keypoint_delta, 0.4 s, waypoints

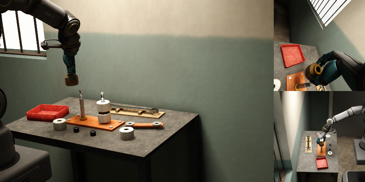R -244 354 1436, 1 100 0, -9 0 100, 37, tips 12 13 105, 20 64 106, 6 63 105. Base. Camera 1319, -2 28 96, 100 6 0

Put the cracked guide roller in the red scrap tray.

R429553537509500520488499485t502512498i499493499m500494499 B500500500
